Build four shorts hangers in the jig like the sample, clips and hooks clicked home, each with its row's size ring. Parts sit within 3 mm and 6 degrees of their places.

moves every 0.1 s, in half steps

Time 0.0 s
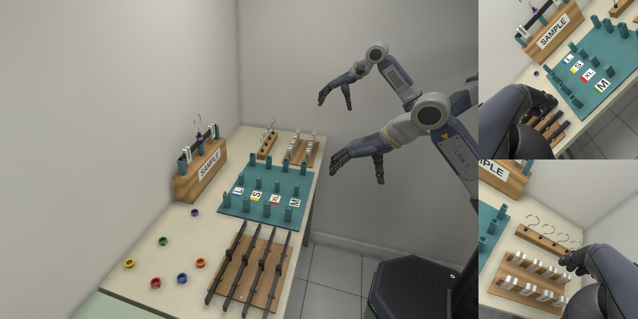C532 R595604518500600500415500553096t515488623i521606624m504606625r487607622l472604602e664607477 L579610405501600500585499447096t515512623i521394624m504394625r487393622l472396602e641611352

R503498500 L503498500
B502502501
B508509504
R502500501 B515518509
B523527514
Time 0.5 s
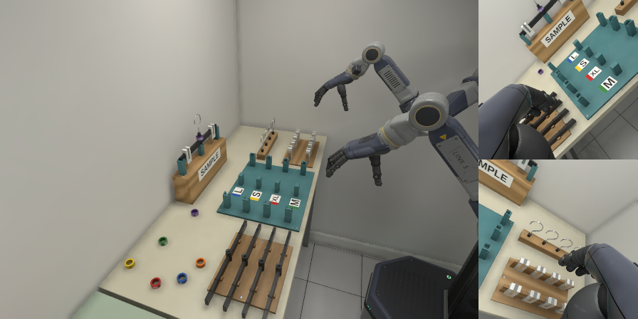C532 R588604514500600500414500552096t515488623i521606624m504606625r487607622l472604602e659607475 L574609401500600499586499448096t515512623i521394624m504394625r487393622l472396602e637611349

B529535517
B534541520
B538545522
B540548524
B541549524
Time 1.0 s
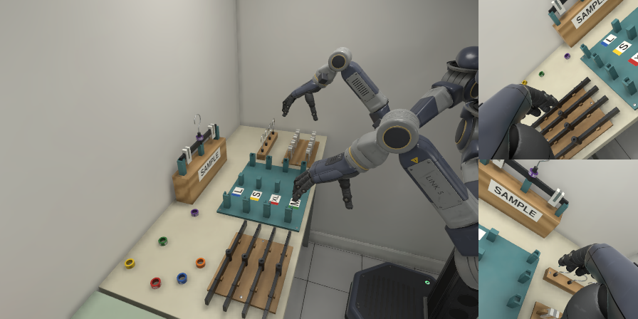C532 R552604492500600500410500544096t515488623i521606624m504606625r487607622l472604602e629607460 L547610378501600500590499456096t515512623i521394624m504394625r487393622l472396602e617611333

B541549524
B539547523
R504498501 B535543521
B531537518
B526530515
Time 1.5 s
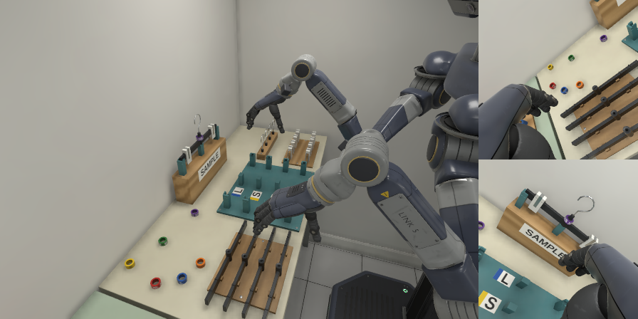C532 R520604468500600501407500537096t515488623i521606624m504606625r487607622l472604602e598607442 L524610354501600500593499463096t515512623i521394624m504394625r487393622l472396602e596611315

B519522511
B512514507
hold
hold
hold
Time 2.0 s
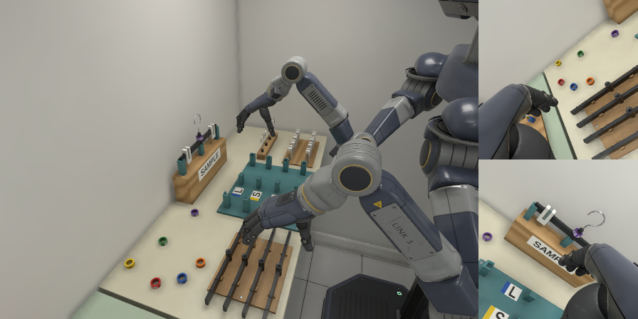C532 R514604464500600500407500536096t515488623i521606624m504606625r487607622l472604602e589607437 L520610350501600500593499464096t515512623i521394624m504394625r487393622l472396602e591611309

hold
hold
hold
hold
hold
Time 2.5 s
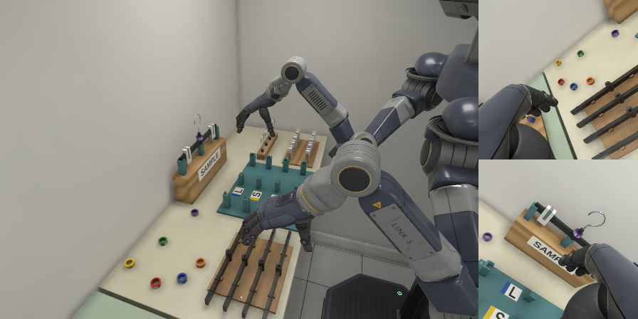C532 R513604463500600500407500535096t515488623i521606624m504606625r487607622l472604602e589607437 L520610350501600500593499464096t515512623i521394624m504394625r487393622l472396602e591611309

hold
hold
hold
Lr500502501
Li501500500m501500500r500525500l501510505
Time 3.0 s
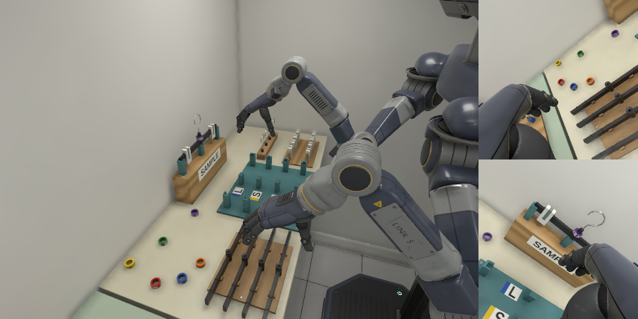C532 R513604463500600500407500535096t515488623i521606624m504606625r487607622l472604602e589607437 L520610350501600500593499464096t515512623i521394624m504394625r488394622l472396602e591611309

Li502500500m502500500r501555484l504540505
Lr502560458l507562484
Li502500500r502540445l506553458
Lr501514461l503526457
Lr501502483l500504471
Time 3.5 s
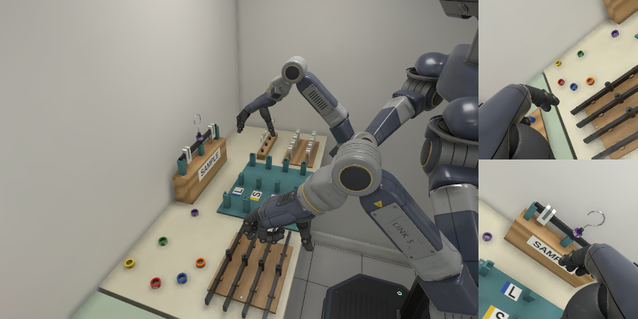C532 R513604463500600500407500536096t515488623i521606624m504606625r487607622l472604602e589607437 L520610350501600500593499464096t515512623i524395624m506394625r489460569l478462567e591611309

Lr501500496l500500492
Ll501500498
Rr500498500 Lr500500499l501500498
Ri501500500m501500500r500475500l501490505 Ll501500498
Ri502500500m502500500r501445484l504460505
Rr502440459l507438484 Ll500500499
